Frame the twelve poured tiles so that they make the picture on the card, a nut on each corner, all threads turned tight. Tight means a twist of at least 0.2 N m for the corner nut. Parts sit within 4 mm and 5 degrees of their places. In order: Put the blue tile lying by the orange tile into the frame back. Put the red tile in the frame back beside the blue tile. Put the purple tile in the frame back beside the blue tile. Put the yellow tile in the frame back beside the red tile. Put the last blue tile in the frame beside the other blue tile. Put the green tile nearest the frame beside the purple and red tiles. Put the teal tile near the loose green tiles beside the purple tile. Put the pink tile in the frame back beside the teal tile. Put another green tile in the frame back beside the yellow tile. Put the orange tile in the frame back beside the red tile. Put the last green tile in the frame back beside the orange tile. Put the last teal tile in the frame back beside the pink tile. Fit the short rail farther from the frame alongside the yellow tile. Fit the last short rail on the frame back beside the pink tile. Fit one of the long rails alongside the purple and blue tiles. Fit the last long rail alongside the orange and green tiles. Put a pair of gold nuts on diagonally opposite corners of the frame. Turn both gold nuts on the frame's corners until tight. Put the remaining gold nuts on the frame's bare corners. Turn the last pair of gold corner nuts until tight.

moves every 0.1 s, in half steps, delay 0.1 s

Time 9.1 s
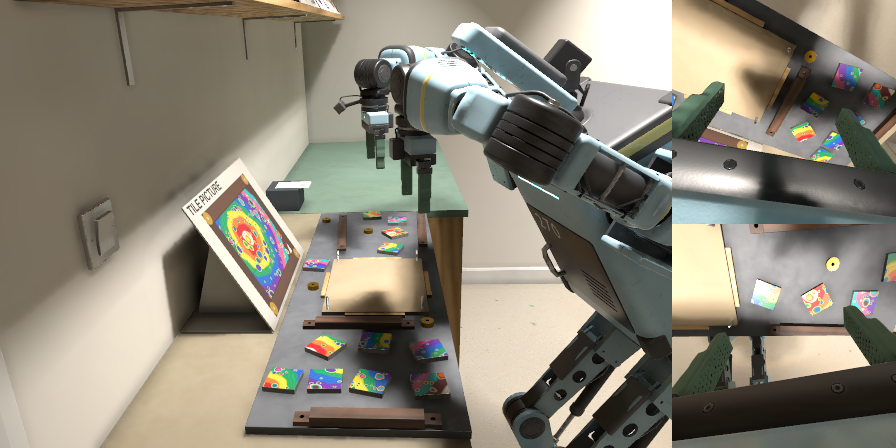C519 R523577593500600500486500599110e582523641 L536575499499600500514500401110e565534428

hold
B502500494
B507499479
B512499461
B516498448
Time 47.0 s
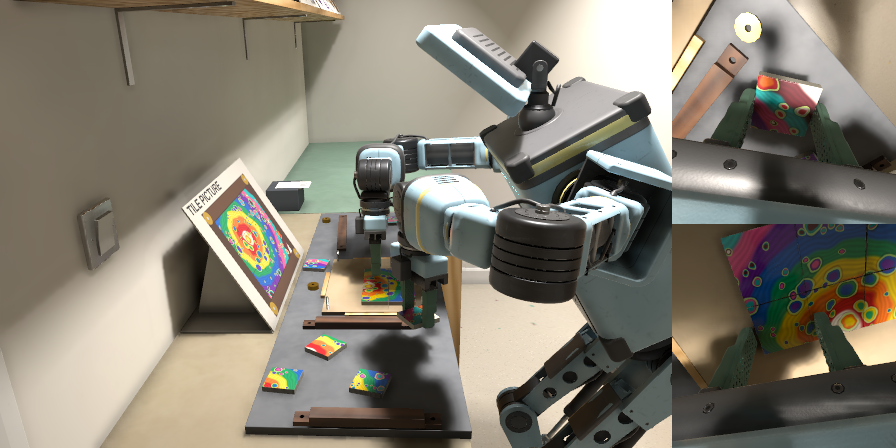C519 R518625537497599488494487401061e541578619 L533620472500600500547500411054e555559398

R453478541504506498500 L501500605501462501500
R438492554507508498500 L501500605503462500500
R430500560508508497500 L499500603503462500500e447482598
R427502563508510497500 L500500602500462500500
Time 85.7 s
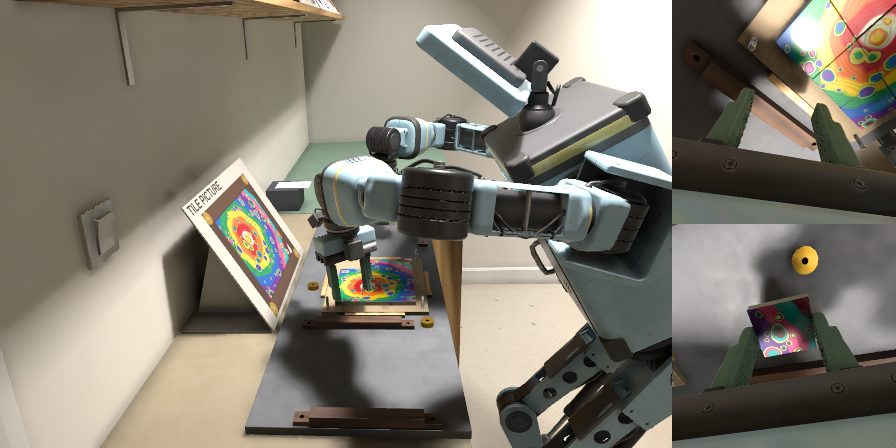C519 R529620607500600501505499600053e582573662 L504620499509600499591492541058e533553428

L498502608506540497500
L498502608506540497500
L498502608506538497500
L498504599506536497500
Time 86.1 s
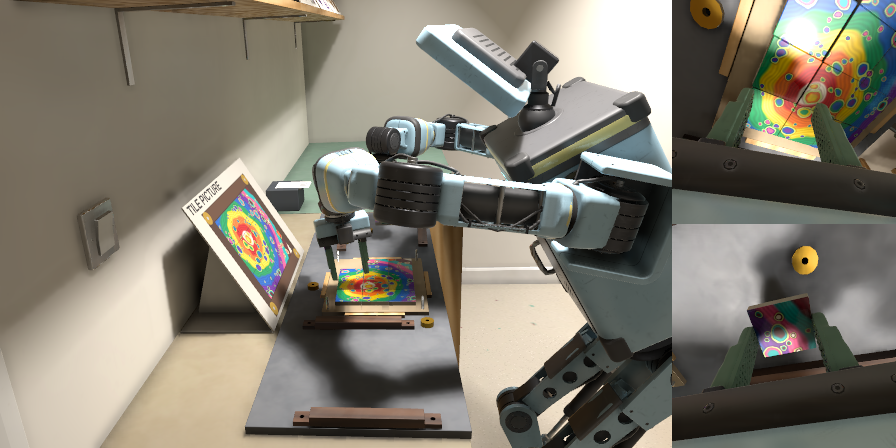C519 R529620607500600501505499600053e582574662 L503621526512599499599488509058e526557455

L498510584504532498500
L498518555503520500500
L499528524501508499500
L499528507
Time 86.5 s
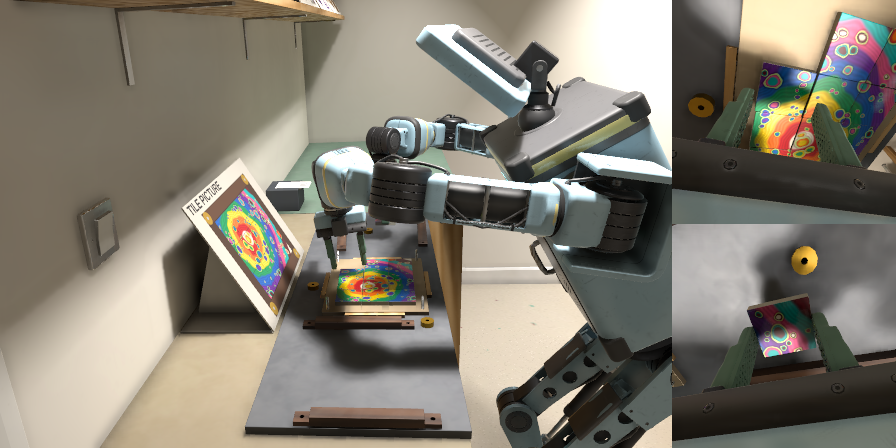C519 R529620608500600501505499600053e582574662 L503624538513599499599486492058e525561467

L500522500501500501500
L501514499
L503510500
L506504500
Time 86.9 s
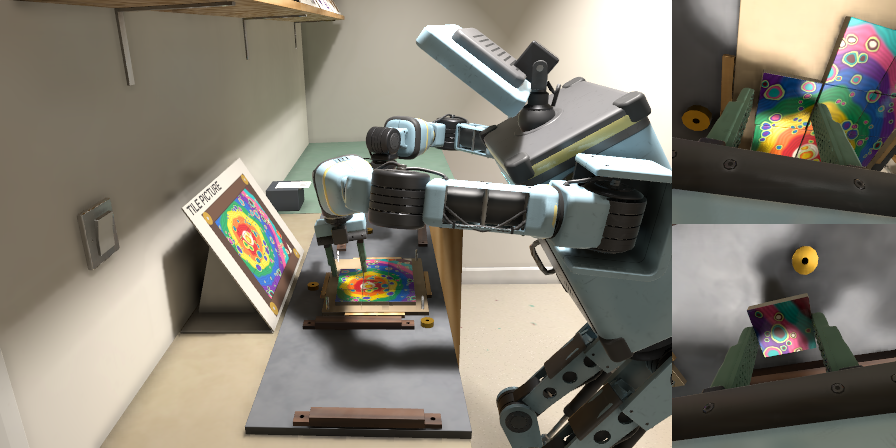C519 R529620607500600501505499600053e582574662 L503628539513599499599487492058e525564468

L508502500
L507500498
hold
hold
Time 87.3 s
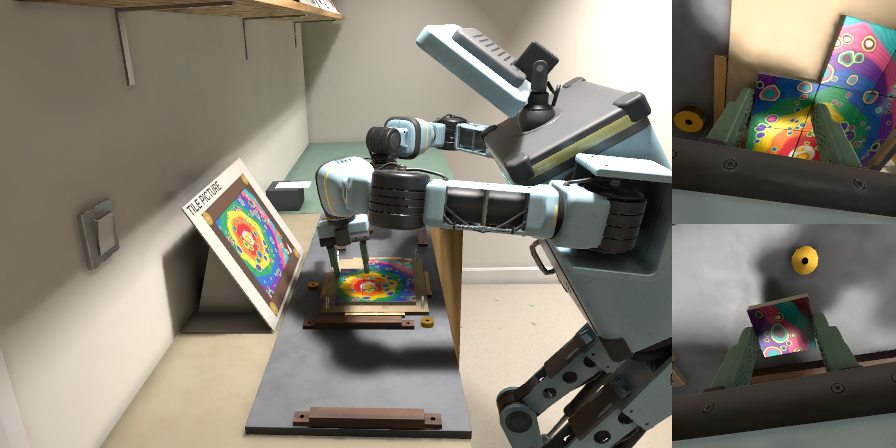C519 R529620607500600501505499600053e582574662 L505628539513599499599487492058e525564467

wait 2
R492500485 L499488501
R483500465 L497476497500500500474
R474500443 L497466480499494501500e502472483
R468502429 L499466458497484500500e503468459
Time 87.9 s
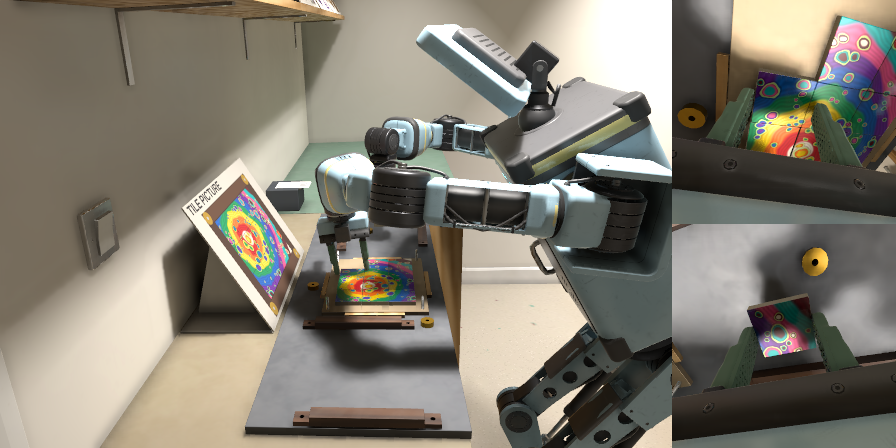C519 R527620604500600501505499600053e579574661 L504626539513599499599487492054e525562467

R462502418 L499476428497474503500
R459502409e423498442 L501490405496466504500
R457500405499502501500e426496436 L502498395494462503500
R456500407e428498427 L502500395496462502500
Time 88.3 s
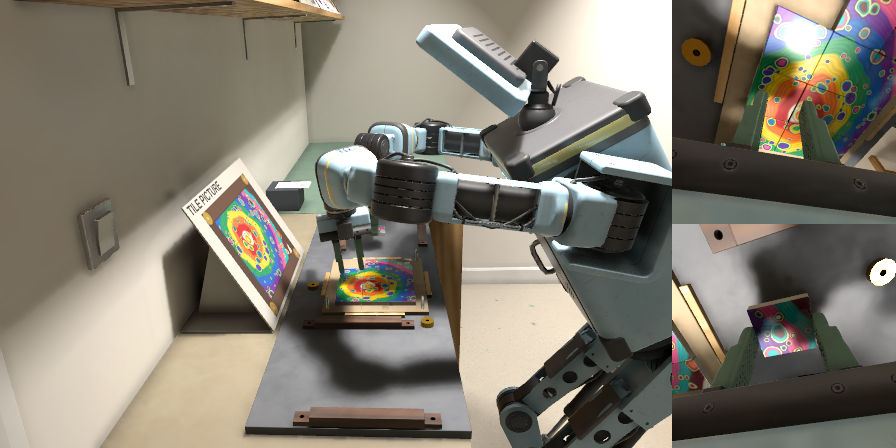C519 R519620587500600502505498600053e563574650 L504621524511599499599489510032e526556453

R457502408e434500424 L501498397497462503500
R459502409e441500423 L501498394496460504500
R462504418e450500425 L502498392494460503500
R467506430 L502498395497462503500
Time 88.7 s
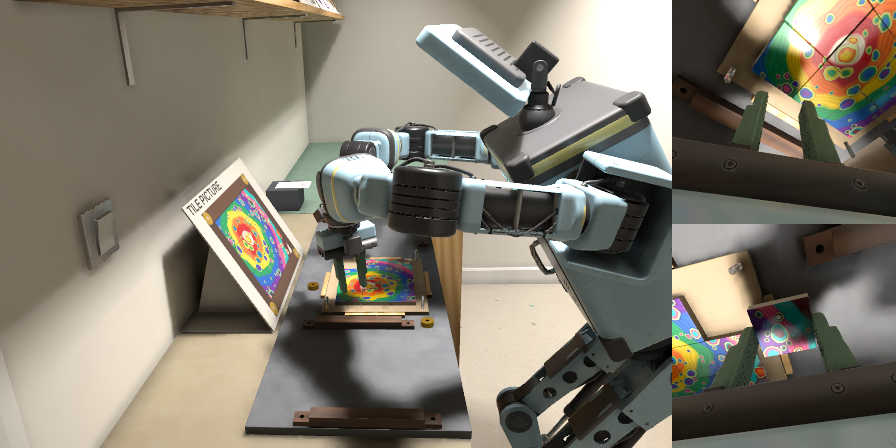C519 R510621566500600502506498600053e548574633 L505621501509600500592492539032e532554432

R479514455 L502500395497462503500
R491520478 L502498395497460503500e551496422
R497514492 L502498395497460503500
L501498397497462503500
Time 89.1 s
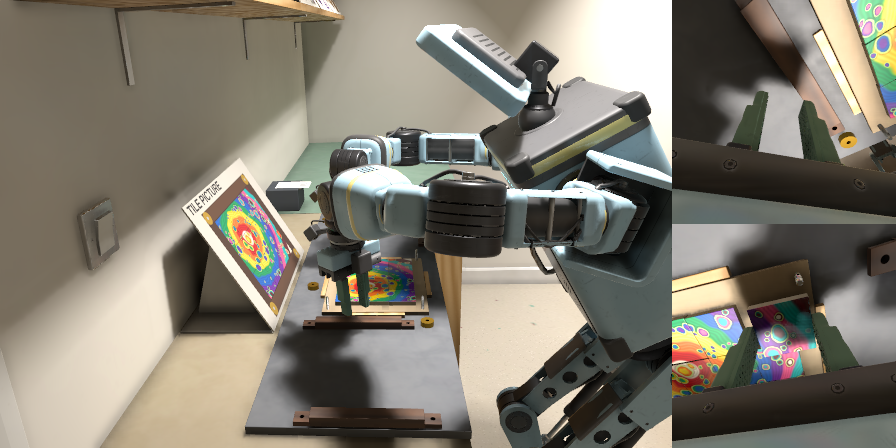C519 R505624555500600502506498600053e543575623 L506620475506600500574495568032e546554409

R500500500 L502498395497462503500
L502498395497462503500
L502498395497462503500
L501500394497462503500e562514451
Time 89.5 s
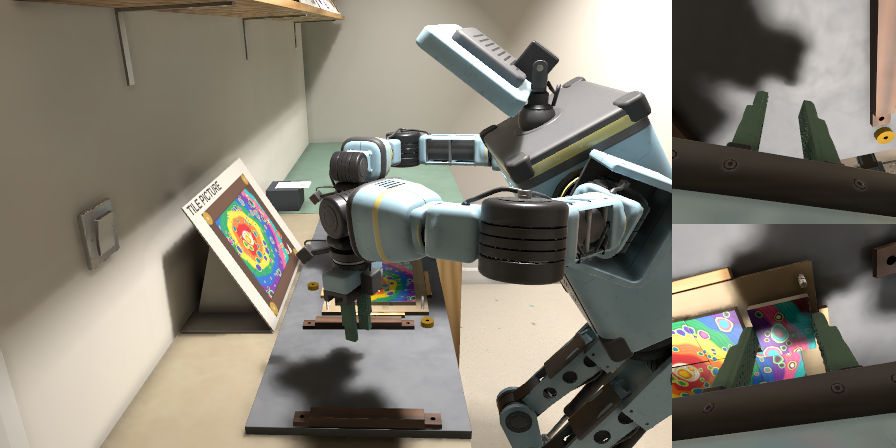C519 R505624555499600501506499600053e543575623 L506620452503600501551498586032e559558395

L502500395497460503500e564512456
L502498398497462503500
L503498407499466501500
L502498416500470503500
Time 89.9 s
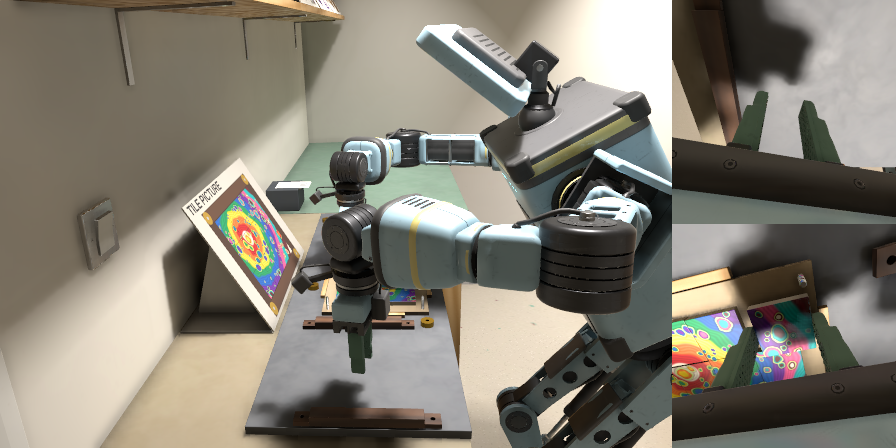C519 R505624555499600501506499600053e543575623 L507619430501600500524500597032e572562387

L501500438500476503500
L500500459499484501500
L499500480
hold
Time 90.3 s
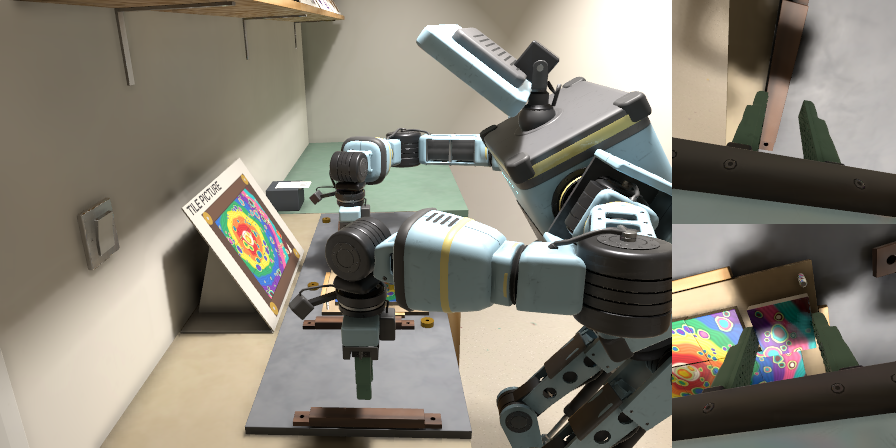C519 R505624555499600501506499600053e543575623 L507619418499600501509499600032e577564384

hold
L500500500
R500502500 L500502500
R500506500501502496500 L500514500500498500500
R503510500501504493500 L500530500
R503514500 L500538500
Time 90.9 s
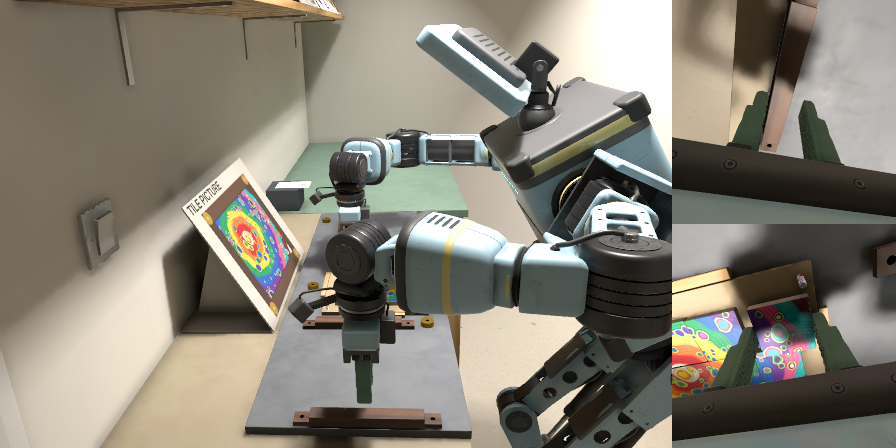C519 R505625555501600502507498600053e542576622 L507621418499600500508500600032e577565384

R503514500 L500540500
R503510500 L500532500
L500522500
R500502500 L500510500
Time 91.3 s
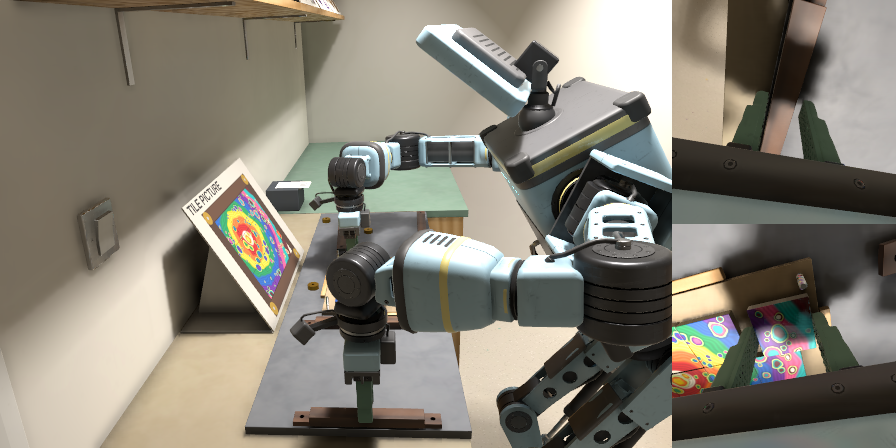C519 R506627555502600502507498600053e543577622 L507629418500600500508500600032e577567384

hold
hold
R500500500500500500510 L500500500500500500468
R500500500500500500504
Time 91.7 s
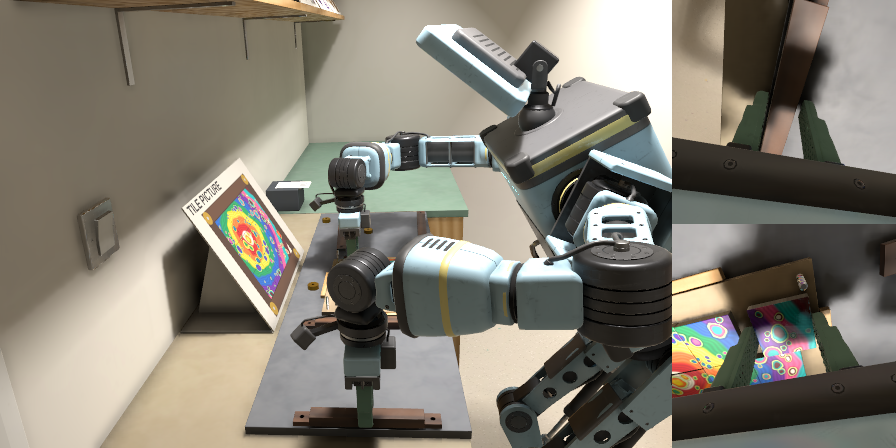C519 R506628555502600502507498600053e543577622 L507630418499600500508500600032e577567384

hold
hold
hold
hold
R500500500497500500500
